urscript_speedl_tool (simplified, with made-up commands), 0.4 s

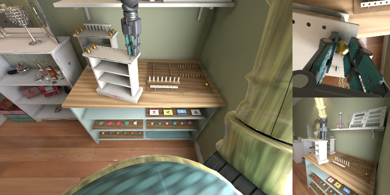R -69 285 614, 0 100 -1, 91 0 -41, 21. Base. Camera 615, 0 73 69, 100 0 0

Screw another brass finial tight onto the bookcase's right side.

speedl(in_tool([0.000, 0.001, 0.002, -0.01, 0.01, 2.07]), a=5)
rq_move(218)
set_base([0.000, 0.000, 0.000])
